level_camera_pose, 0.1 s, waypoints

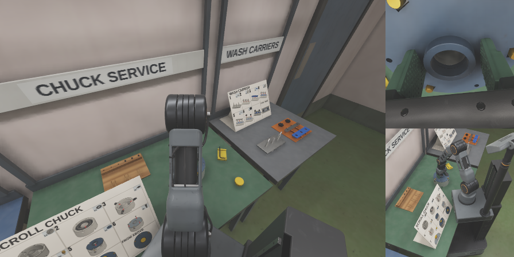R -11 673 500, 0 100 0, -100 0 -9, 68. Base. Head -59 41. Camera 765, 0 65 76, 100 0 0
R497668375500600500400500491068 B500500500 E500500

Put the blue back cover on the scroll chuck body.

R496665375501600499400501491068 B501500500 E501500
